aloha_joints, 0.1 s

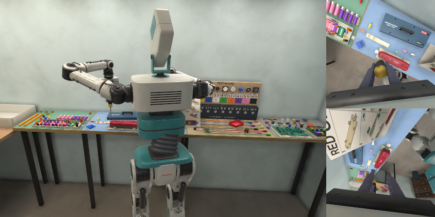R joints 74 38 -62 115 -82 70 -17, 400 18 242, 0 68 -73, -100 0 0, 44. L joints 124 58 -114 108 108 -90 66, 424 291 229, 0 0 -100, 33 -94 -1, 35. Torso joints 381. Base. Camera -1049 264 712, 91 -23 -35, -24 -97 2
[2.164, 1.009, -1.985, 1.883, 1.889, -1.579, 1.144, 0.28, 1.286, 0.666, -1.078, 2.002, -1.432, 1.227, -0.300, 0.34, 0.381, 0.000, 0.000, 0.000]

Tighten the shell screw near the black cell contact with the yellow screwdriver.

[2.183, 1.001, -2.007, 1.879, 1.903, -1.566, 1.497, 0.01, 1.286, 0.666, -1.078, 2.003, -1.432, 1.227, -0.300, 0.34, 0.381, 0.000, 0.000, 0.000]
